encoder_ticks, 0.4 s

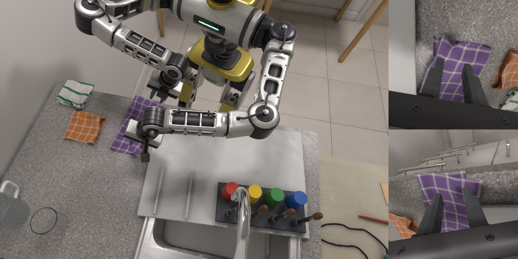R joints 103 14 -105 118 -87 96 -98, 330 -78 228, 13 -37 -92, -31 87 -39, 30. L joints 86 18 -88 80 90 -68 -99, 519 -27 227, 13 -37 -92, 31 -87 39, 27. Torso joints 424. Base. Camera 730 299 1011, -41 -22 -89, -52 85 3
3222,2211,850,3391,1055,3144,931,30,3030,2249,1046,2955,3070,1280,922,27,424,0,0,2048

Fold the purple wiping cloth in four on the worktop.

3227,2363,917,3422,1089,3087,819,48,3100,2132,1027,2848,3107,1122,939,37,424,0,0,2048
